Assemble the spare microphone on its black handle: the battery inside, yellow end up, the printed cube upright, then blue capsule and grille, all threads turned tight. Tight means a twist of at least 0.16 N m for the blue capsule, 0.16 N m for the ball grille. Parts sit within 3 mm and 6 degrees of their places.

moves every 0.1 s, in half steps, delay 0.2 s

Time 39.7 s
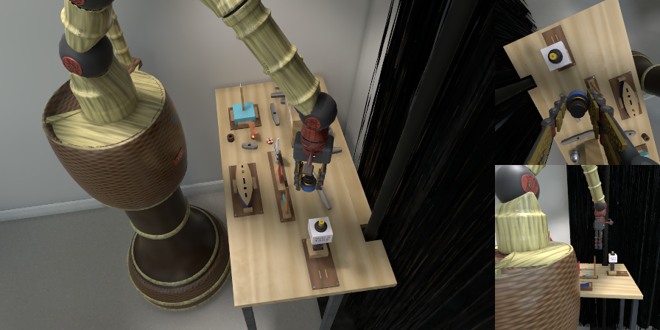C553 R532717389500600501403499524039e465573415

R518524432498506499500
R511530457
R504528480498502499500
R500520494
R498510499
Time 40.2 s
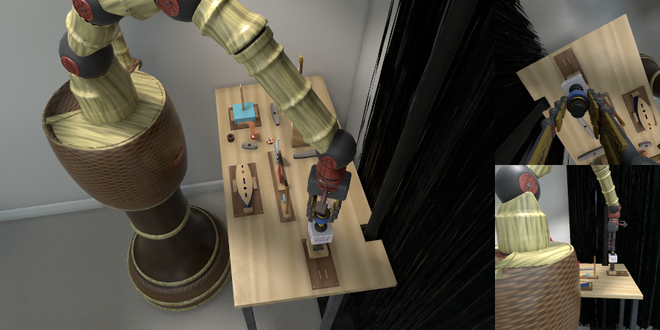C553 R538723370499600501405499530039e469583406

R499502502499500497500
hold
hold
hold
hold
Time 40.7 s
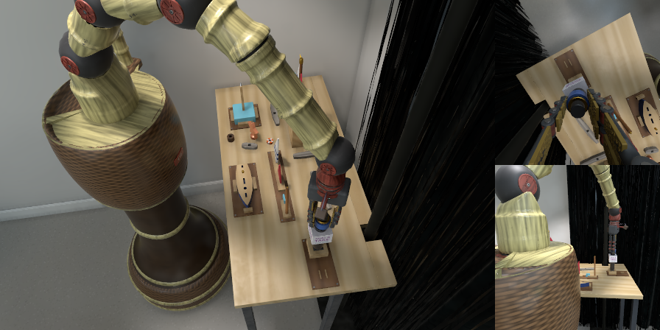C553 R538725370500600500405500531039e469584406

hold
R497498503
hold
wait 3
R496498499
R496500499
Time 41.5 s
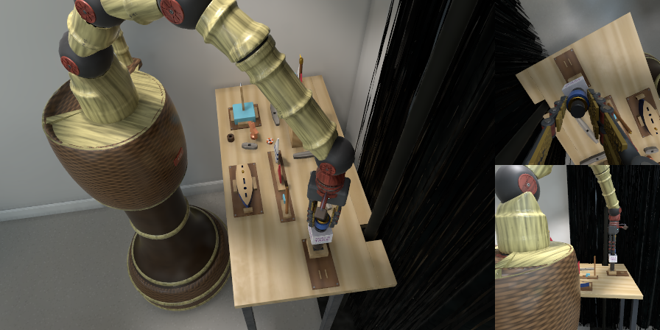C553 R538725370500600500405500531039e470584406

R496502500500494500500
R497502501500462500500
R499502502500428500500
R499500502501408498500
R499500502501404498500
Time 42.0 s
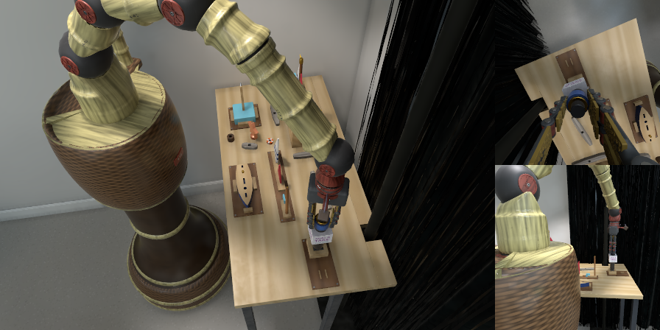C553 R538727370500600500400500507039e470585406

R497500501501404498500
R497500501500406500500
R497502501500418500500
R499502502501436498500
R497506501501464498500
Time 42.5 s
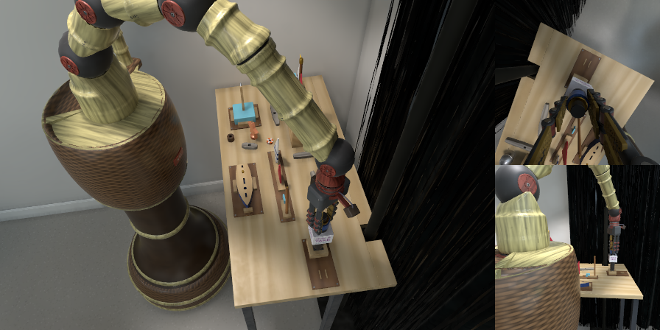C553 R538727370500600500426500432039e470585406

R497508501
hold
R497510503
hold
hold
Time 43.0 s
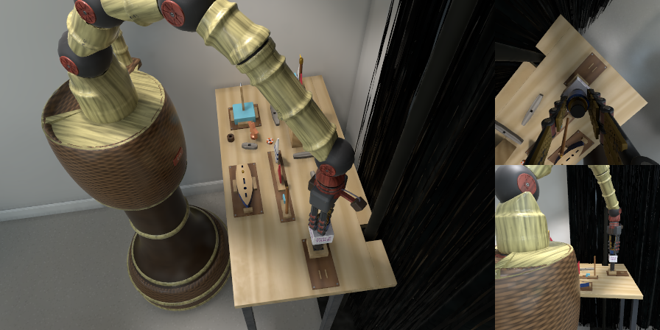C553 R538727370501600499438500421039e470585406

R495500502
R495492502502506501500
R496488500502536501500
R498484499500566500500
R496486500500584500500
R496490500500586500500
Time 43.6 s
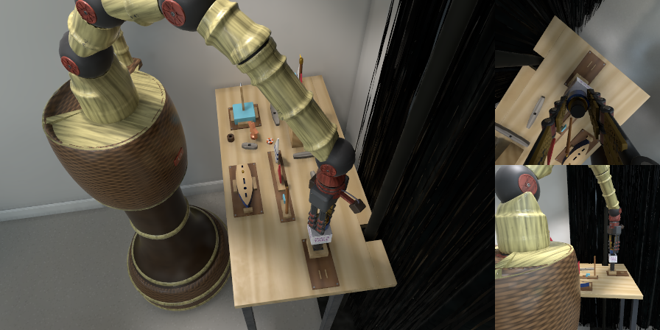C553 R538726370500600500422500437039e470584406

R496496500499586502500
R497496501499586502500
R499498502499586502500
R499496502500580500500
R497496501500552500500
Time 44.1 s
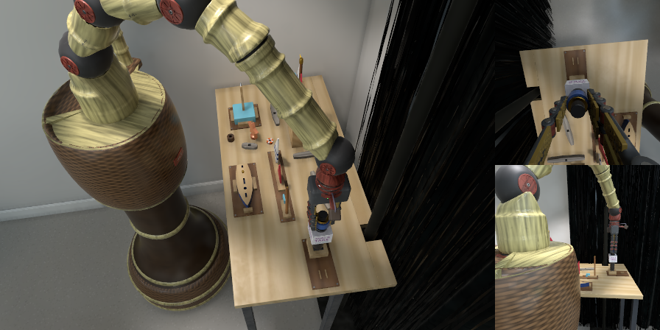C553 R538725370500600500400500508039e469584406

hold
R496496500500504500500
hold
hold
R498502499
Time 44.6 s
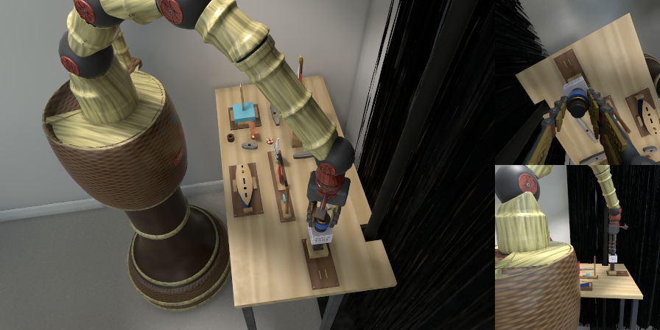C553 R538725370500600500405500531039e469584406

R498506499500494500500
R497506501500462500500
R499502502499428497500
R499500502499408497500
R497500501501404498500
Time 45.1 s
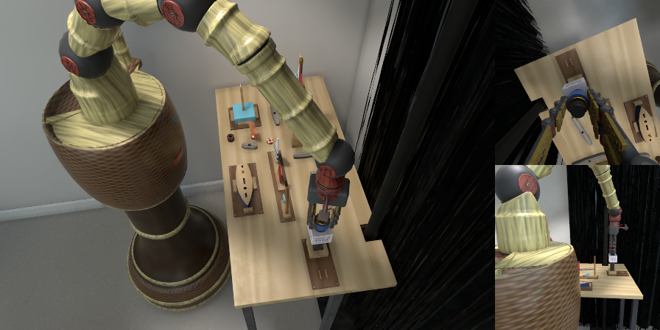C553 R538727370500600500400500507039e470585406

R497498501500404500500
R499498502500406500500
R499498502501420498500
R497498501501438498500
R497500501501464498500
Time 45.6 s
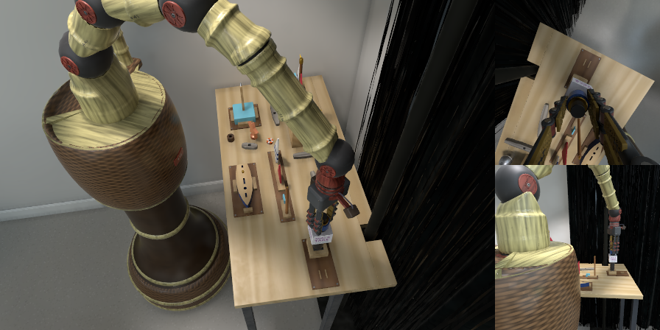C553 R538727370500600500426500433039e470585406

R497502501500486500500
hold
Re518508492
R497500501
hold
